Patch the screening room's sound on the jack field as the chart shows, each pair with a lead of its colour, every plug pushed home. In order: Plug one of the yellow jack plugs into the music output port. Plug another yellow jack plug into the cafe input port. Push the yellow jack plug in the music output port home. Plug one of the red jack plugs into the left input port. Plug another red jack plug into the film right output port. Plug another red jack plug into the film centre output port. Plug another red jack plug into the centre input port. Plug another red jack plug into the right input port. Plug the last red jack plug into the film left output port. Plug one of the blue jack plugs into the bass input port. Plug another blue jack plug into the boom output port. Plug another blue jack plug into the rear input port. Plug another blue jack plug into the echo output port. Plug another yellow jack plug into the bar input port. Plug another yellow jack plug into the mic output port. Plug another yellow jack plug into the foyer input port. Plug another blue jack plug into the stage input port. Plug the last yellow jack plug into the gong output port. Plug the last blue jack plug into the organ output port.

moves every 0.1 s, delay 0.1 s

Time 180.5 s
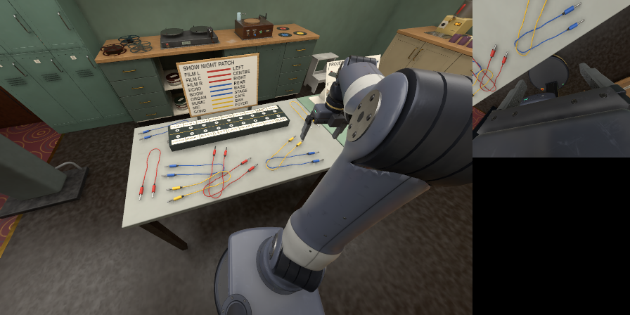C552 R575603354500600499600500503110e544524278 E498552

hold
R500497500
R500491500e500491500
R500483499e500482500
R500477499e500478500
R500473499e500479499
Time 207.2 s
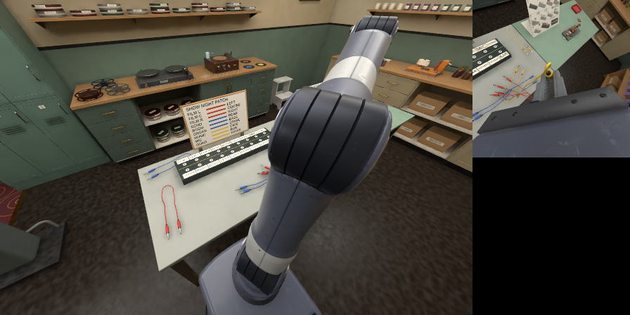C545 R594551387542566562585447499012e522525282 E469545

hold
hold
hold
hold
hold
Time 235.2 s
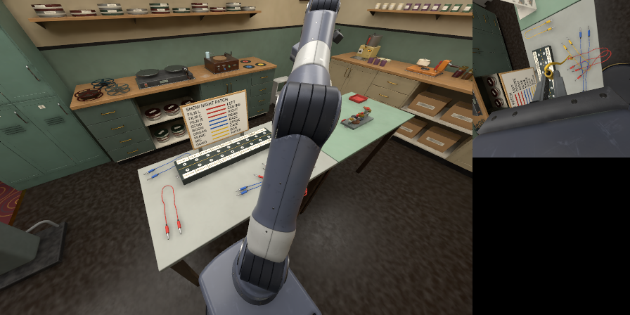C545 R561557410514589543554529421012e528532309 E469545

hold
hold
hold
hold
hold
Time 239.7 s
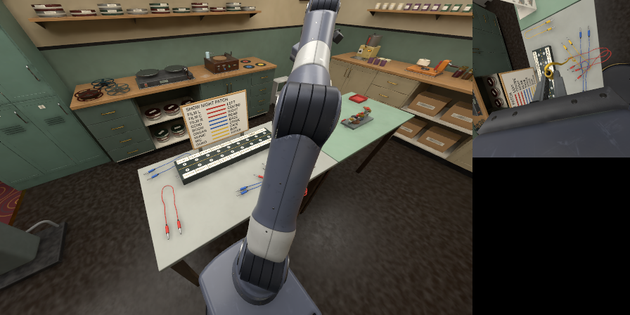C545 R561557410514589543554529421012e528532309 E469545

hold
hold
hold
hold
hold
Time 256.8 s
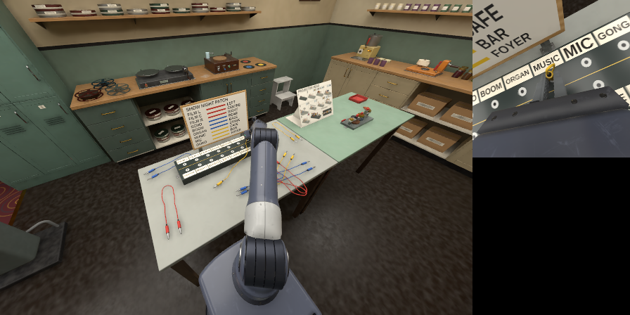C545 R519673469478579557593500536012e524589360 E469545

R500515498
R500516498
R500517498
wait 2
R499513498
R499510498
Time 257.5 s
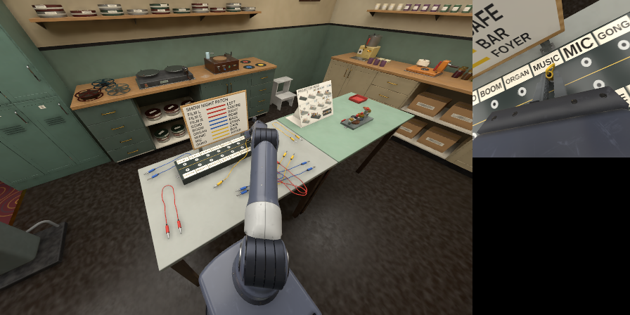C545 R519673469478578558593500536012e525589360 E469545

R500507498
R500505498
hold
R500504498
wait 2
R500501498
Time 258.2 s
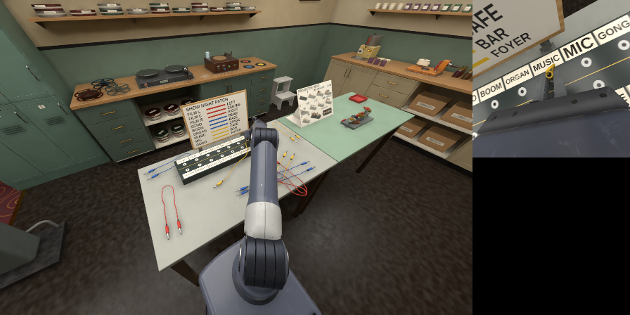C545 R519672469478579557593500536012e524589359 E469545

R500498498
R500493498
R500486498
R500480498
R500476497
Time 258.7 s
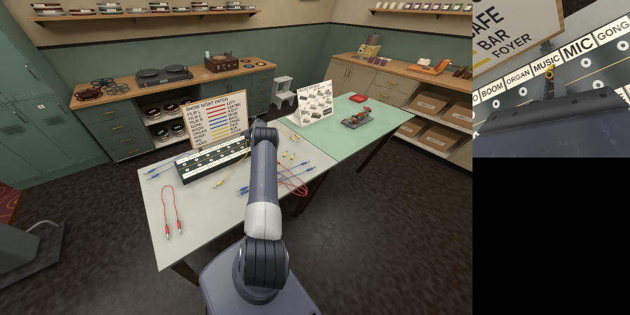C545 R519670468478580556593500536013e524587358 E469545

R500482497
R501494497
R507500497
R513502496
R515501497
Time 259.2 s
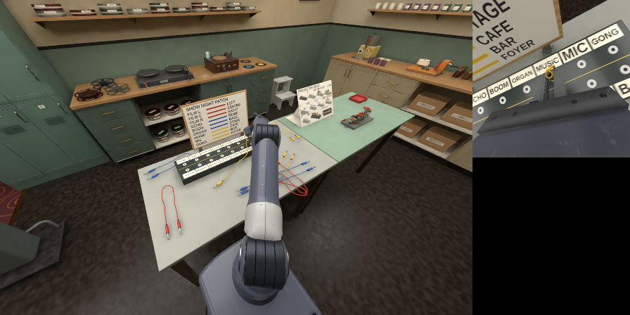C545 R521666468478580556593500536012e525584357 E469545

R514501500
R508501507
R500501514
R491501516
R485501514
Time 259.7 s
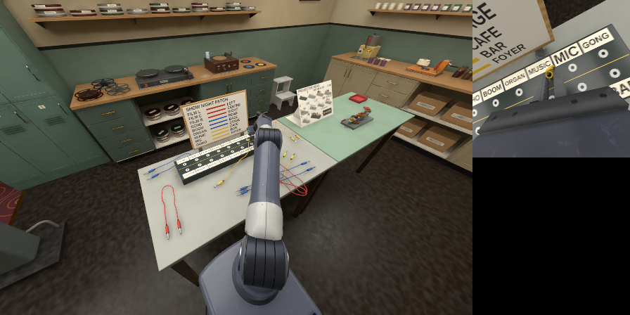C545 R524666472478580556593500536012e527591360 E469545

R481501508
R479501502
R479501495
R481501489
R486501484
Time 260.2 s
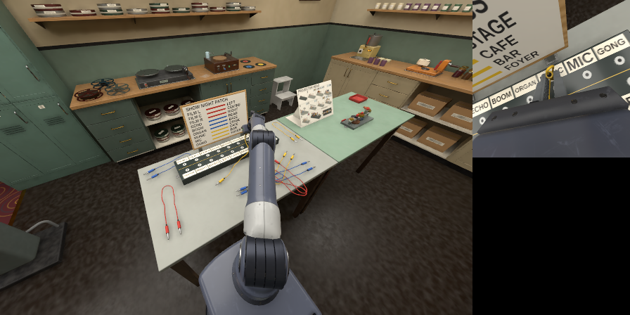C545 R514666473479579557593499536012e521590360 E469545

R492501480
R499501478
R505501478
R512501481
R517501484
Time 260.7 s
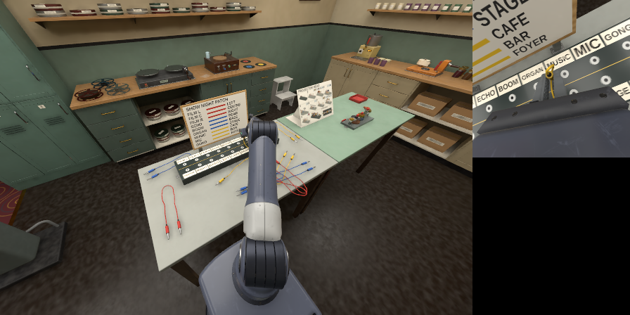C545 R514666463478579557593500536012e522578355 E469545

R521501487
R522501490
R518501495
R512501499
R504501506
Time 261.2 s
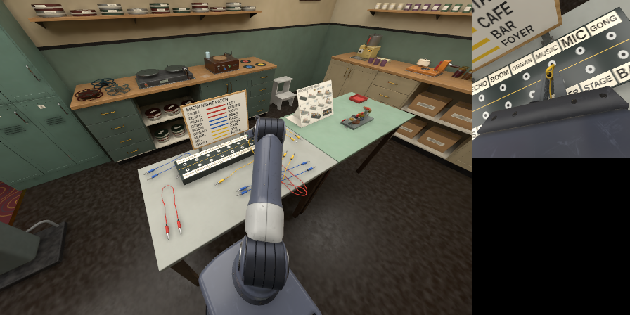C545 R523666460477579556593501536012e527576354 E469545

R497501512
R492501516
R490501516
R491500513
R493500510
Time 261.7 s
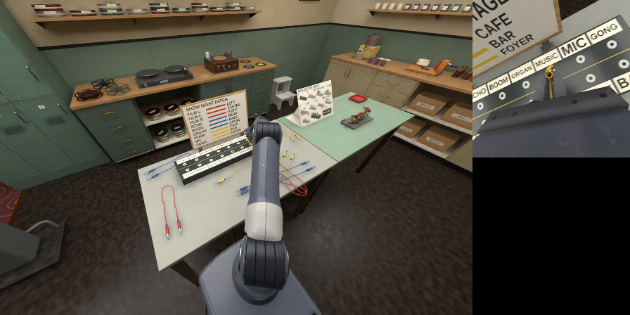C545 R520666466478580556593500536012e525582357 E469545

R496499506
R498499503
hold
hold
hold
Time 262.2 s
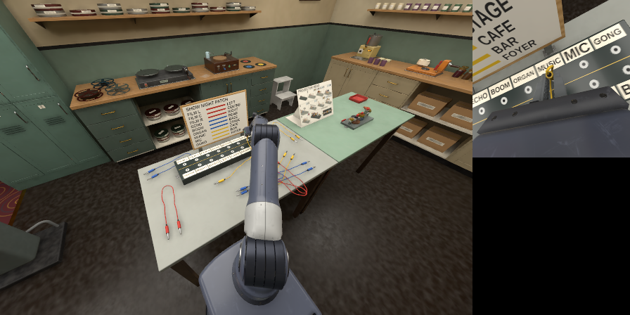C545 R519666468478580556593500536012e524584358 E469545

R500498501
R499498503
R499499503
R499501501501500500500
R500503500
R500505500
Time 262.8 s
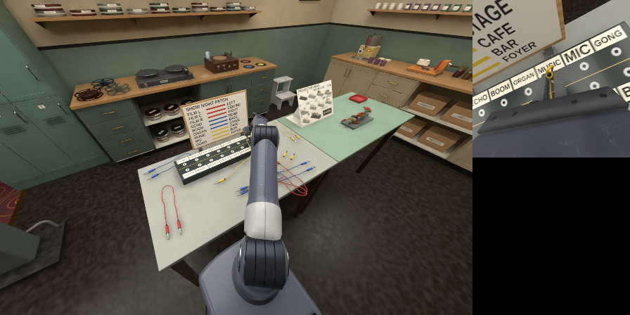C545 R518666469478579557593500536012e524586358 E469545

R500508500
R500510501
R499513501
R499515501
R499518501
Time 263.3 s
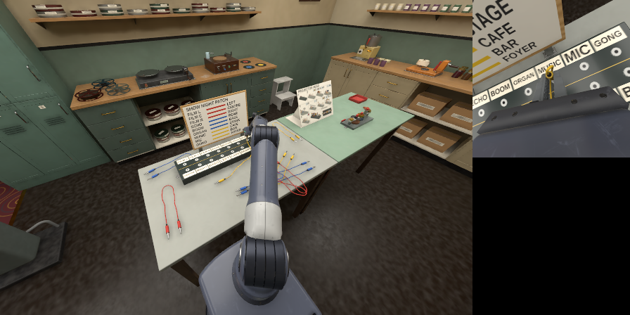C545 R518666470478579558593500536013e524586359 E469545

R499520501
R500523500
R500525500
R500502501499500500500
R499486501500500500500
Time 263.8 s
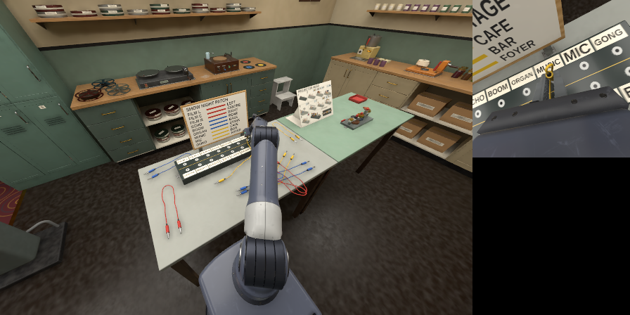C545 R518670470478579558593500536013e524588360 E469545

hold
hold
hold
hold
R499487500501500500500
R499490500
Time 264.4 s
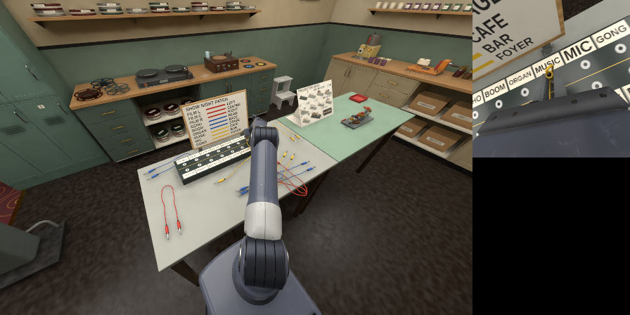C545 R518670469478580557593500536012e524587358 E469545

R499493500
R499496500
R499499500
R500502500
R500505500
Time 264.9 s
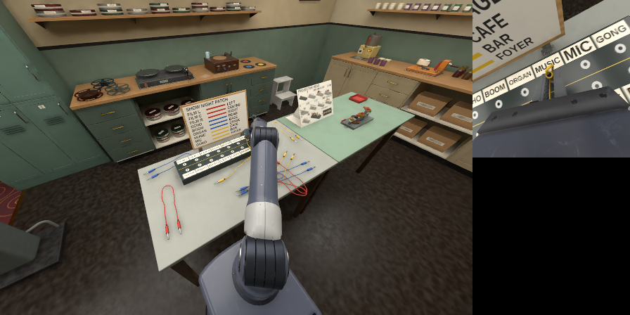C545 R518670469478579557593500536012e524588359 E469545

R499508500
R499510499
R499512499
R500514499
R500514499
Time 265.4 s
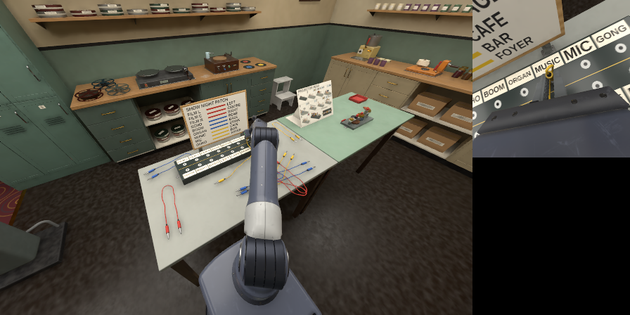C545 R518671470478578558593500536012e524588360 E469545

R500515498
R500515498
R499514498
R499512498498500500500
R499514498
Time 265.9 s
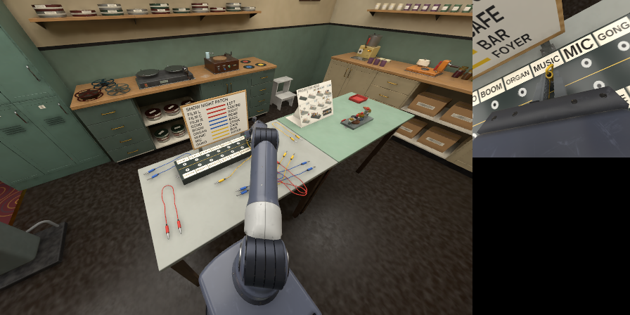C545 R518672470477578559593500536012e525589360 E469545

R499515498
R499516498
R499517497498500500500
R499517497
R499517497498499500500
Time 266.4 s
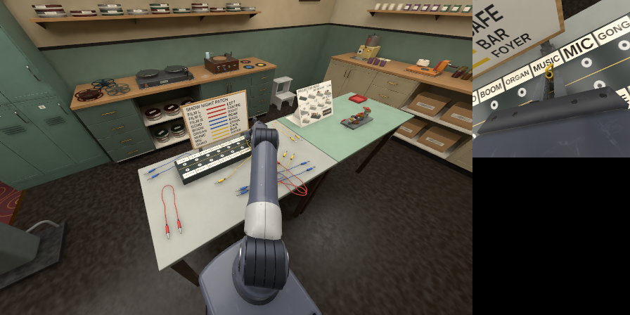C545 R519673470477577560593501536013e525589360 E469545

hold
R499518498
hold
hold
R499514498
R499510497
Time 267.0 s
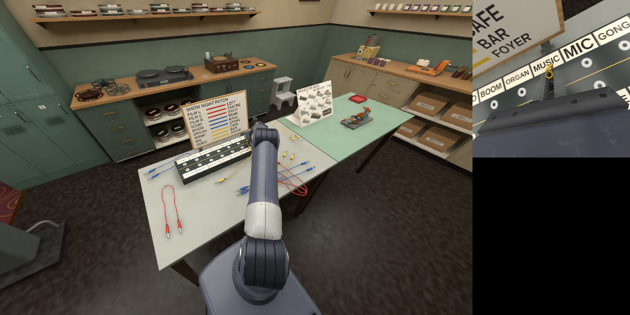C545 R519673470476576560593501536012e525589360 E469545

R499508497
R499505497
hold
hold
R499503497
R499500497
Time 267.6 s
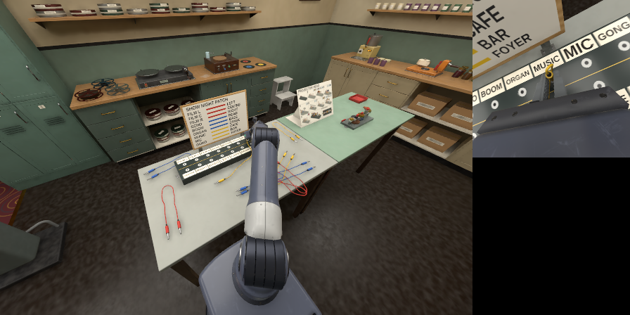C545 R519672469476577559593501536012e525588359 E469545

R499494497
R499487497
R499481497
R499477497
R499481497
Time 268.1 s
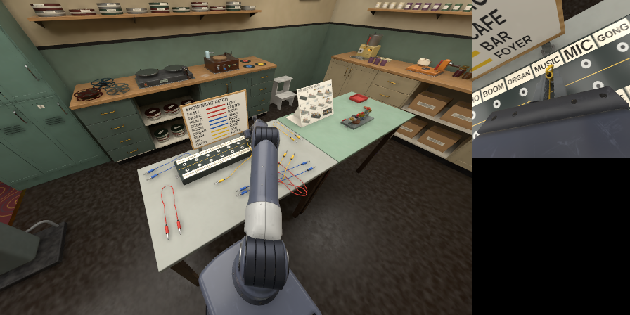C545 R518669469477578558593501536012e525585357 E469545

R498492498499498500500
R498498499500493500500
R497500499500489500500
R496500498500487500500
R495499498500486500500
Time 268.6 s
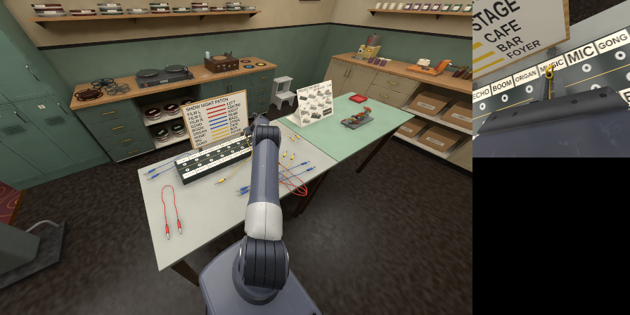C545 R517665469471578555589501545012e526586358 E469545

R496499498500486500500
R499499498500489500500
R503499499500494500500
R506499500500497500500
R506499500
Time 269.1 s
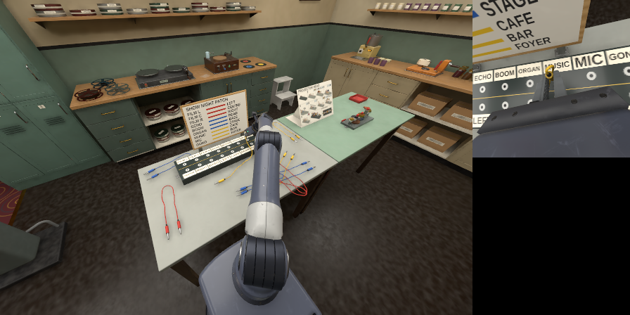C545 R517665468460578547578501563012e529595360 E469545

R504499500
R502498499
hold
R500498499
hold
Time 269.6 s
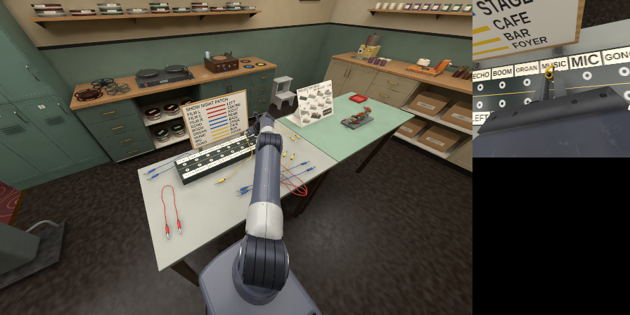C545 R518665469460578547577501563012e530595360 E469545

hold
hold
R500499499501500501500
R500499499502500502500
R501500500502500502500
R501503500
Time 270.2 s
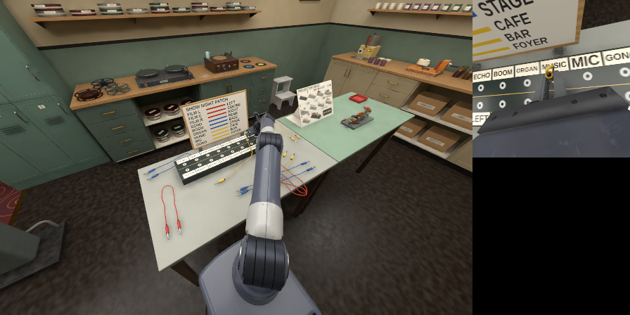C545 R518665469458577549577502563012e530595360 E469545

R500505499
R500504499
R499505499
R499505499
R499505499
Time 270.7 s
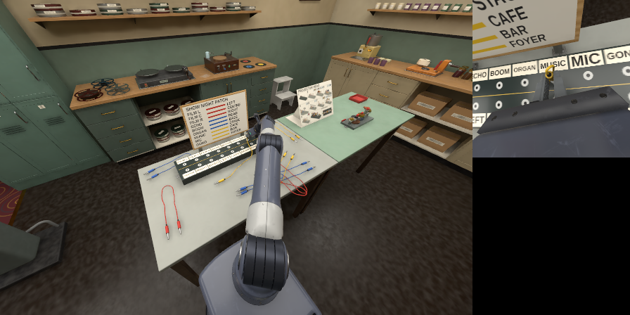C545 R518668469458577549577502563012e530597361 E469545

R499506499
R499507499
R499508499
R499507499
R499508499
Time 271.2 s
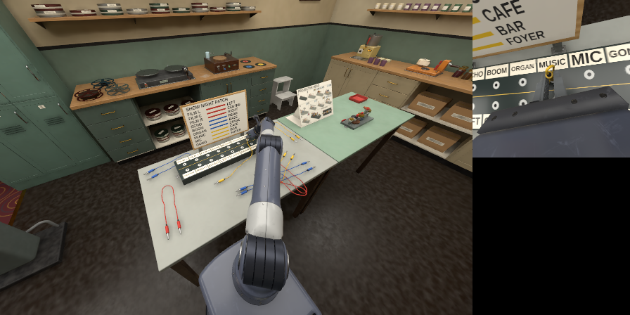C545 R518670469458576549577502563012e530598361 E469545

R499510500
R499511500
R499513500
R499514500
R499512499
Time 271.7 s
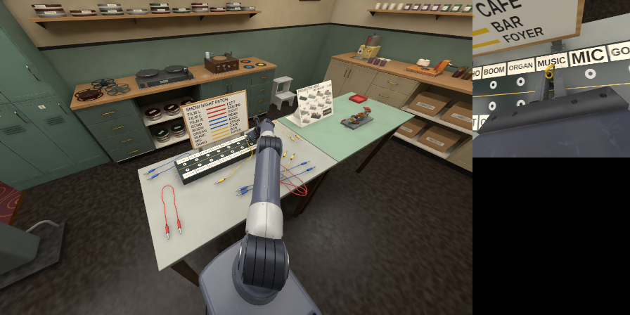C545 R519673469458576549577502564012e530600362 E469545

R499514500
R499515500
R499513500
R499511500
R499508499
R499506499
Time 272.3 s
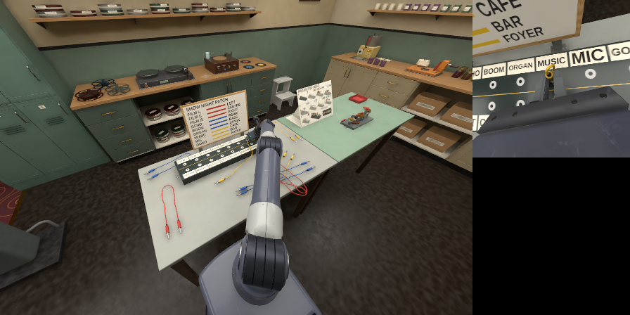C545 R519673470458576549577502564012e531601362 E469545

R499503499
R499502499
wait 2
R499503499
R499506499
R499508499
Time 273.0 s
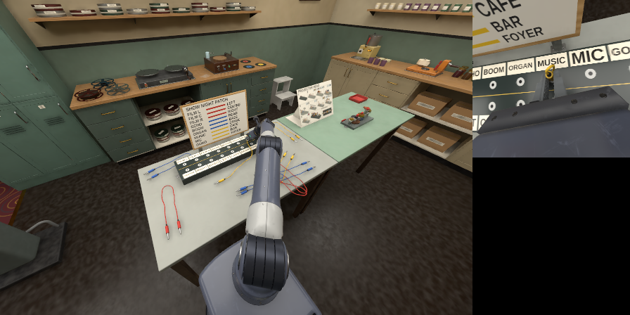C545 R518673469458576549577502563012e530600361 E469545

R499511499
R499513499
R499515499
R499516499
R499517498
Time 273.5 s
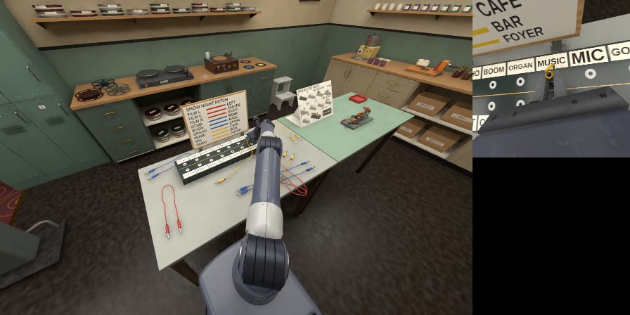C545 R519673470458576550577501564012e531600362 E469545

hold
hold
R499513498
R499509498
R499506498
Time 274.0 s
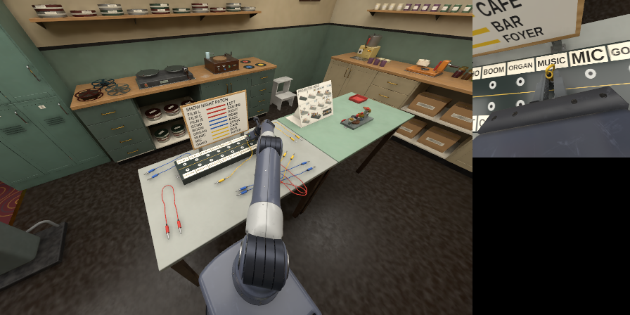C545 R519673469458576550577501563012e531599361 E469545

R499504498
R499503498
hold
hold
R500499499500500500500
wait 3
R500499499500500500511
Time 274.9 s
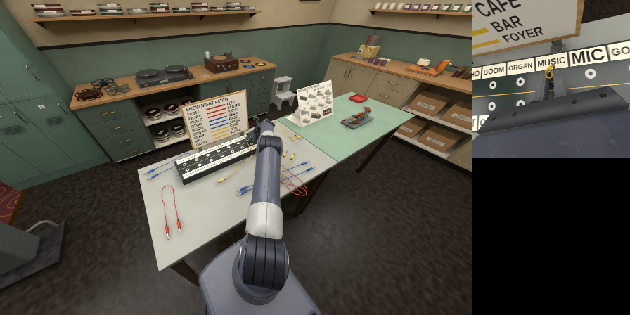C545 R519673469458576549577502563012e530599361 E469545

hold
hold
hold
R500499499500501500500
R499501499499505499500
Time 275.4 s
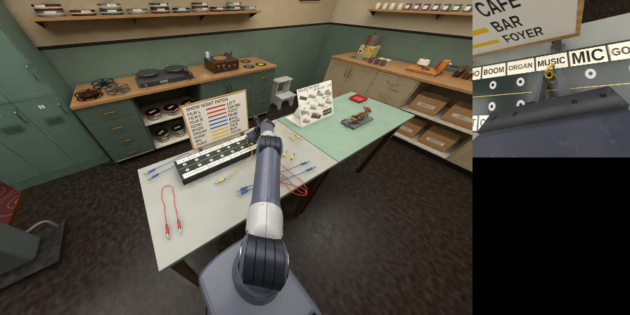C545 R519673469458576549578502563023e530599361 E469545

R499501499498510498500
R499500498499517499500
R499499498500523499500
R500499498500526499500
R500499499500525500500
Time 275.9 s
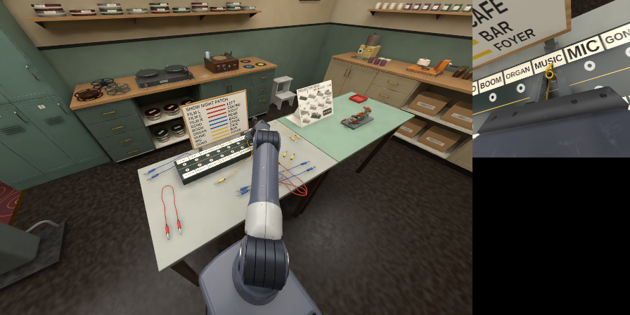C545 R518673469473578556591501542023e526591359 E469545

R500499499500524500500
R500498499500522500500
R500499499500520500500
R500499499500519500500
R499499499500520500500
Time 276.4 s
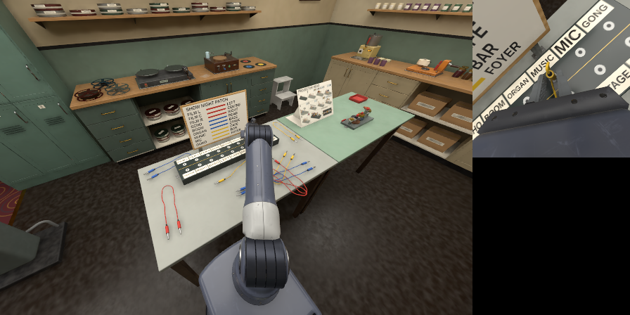C545 R518673469501578562600501498023e516585358 E469545

R499499499500522500500
R500499499500523500500
R501499499500523500500
R501499499500521500500
R501498499501516499500
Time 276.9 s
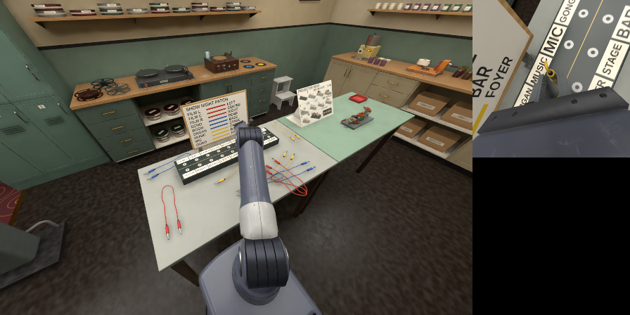C545 R518673469526578557591500458023e509590360 E469545

hold
R500498499500502500500
hold
hold
hold
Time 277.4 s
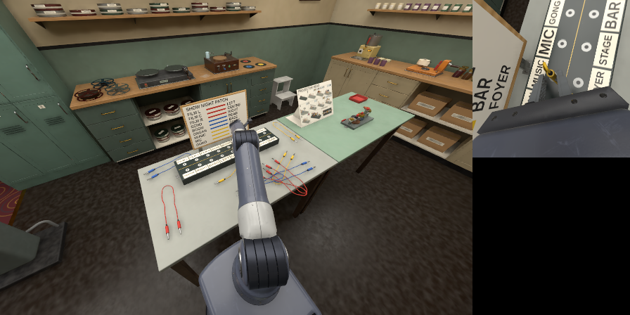C545 R518673469532578554586500449023e507592360 E469545

hold
R502499499
R503499499500500500476
hold
hold
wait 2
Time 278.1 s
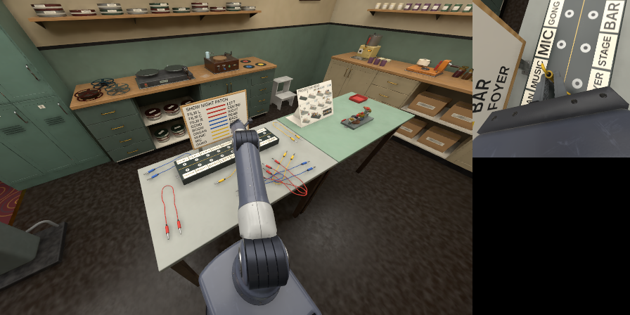C545 R519673469532578554586500449013e508592360 E469545

hold
R500495499
R500492499
R500486499
R500480499
R500479499501498500500
R499483499501494500500
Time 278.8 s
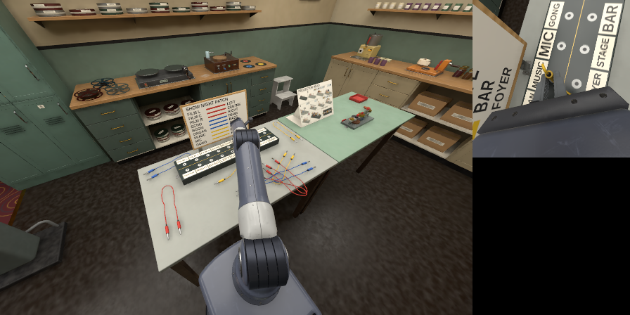C545 R519670468532579553586500449013e508590359 E469545

R499495499500487501500
R499500498499481501500
R500501498499478501500
R500500499499477500500
R500499499500477500500
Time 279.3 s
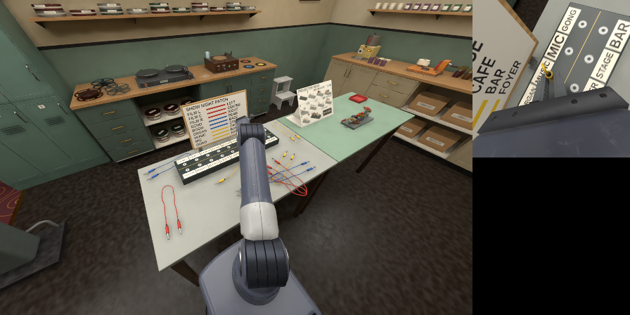C545 R518666469516579559596501473012e512582357 E469545

R500499499500478500500
R500499499500478500500
R500499499500478500500
R500499498500477500500
R500499499500476501500
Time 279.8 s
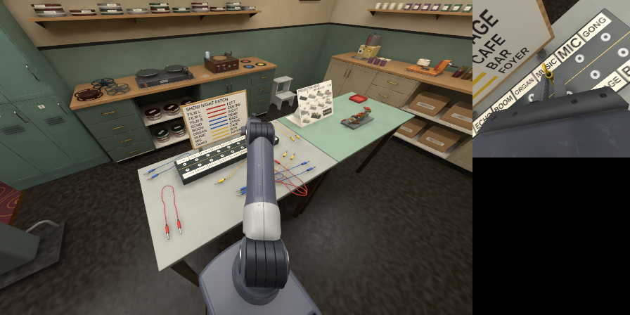C545 R518666469488579559598501519012e522583357 E469545

R500498499500475501500
R500498499501476500500
R500498498501479500500
R499499498500483500500
R500499499500490500500
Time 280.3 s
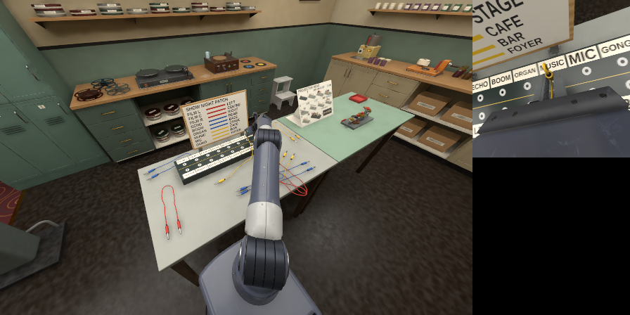C545 R518666468464579549582502558012e529594360 E469545

R500498499
R500498498500499500500
hold
hold
hold
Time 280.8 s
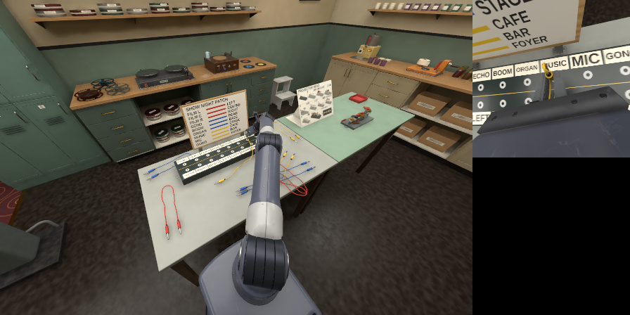C545 R518666468460579546578502563012e529596360 E469545

hold
R501499499501500501500
R501500500502500501500
R501502500
R500504499501500500500
R500504499
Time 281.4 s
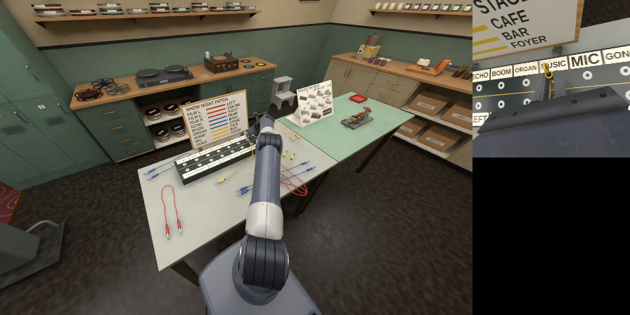C545 R518667469460578548578501563012e530596360 E469545

R500504498
R500505498
R500505498
R500505498
R500506498
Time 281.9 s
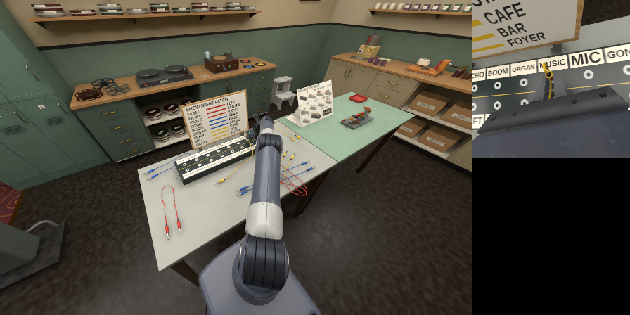C545 R518669469460578549578501563012e530597361 E469545

R500508498
R500508498
R500507498
R499509498
R499511499
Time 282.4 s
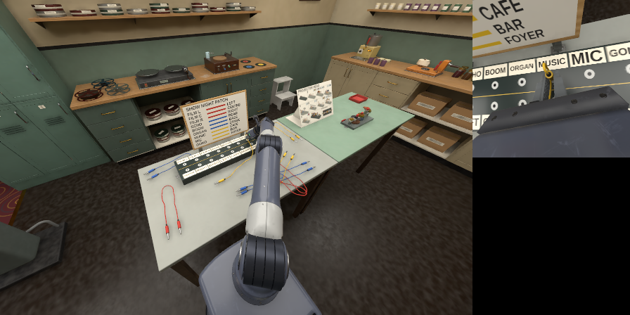C545 R519671469459577549578501563012e530598361 E469545

R499513499
R499514499
R499512498
hold
R499509499
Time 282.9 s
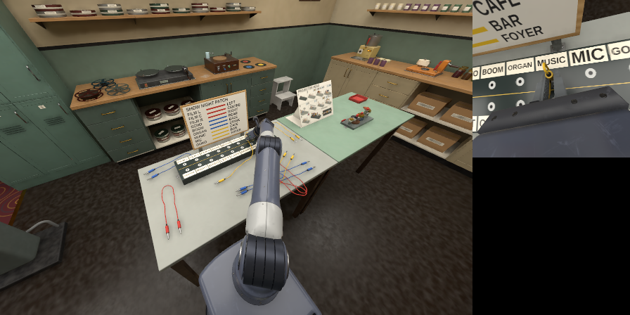C545 R518673469459577549578501563012e530600362 E469545

R499507499
R499504498
R499502498
hold
hold
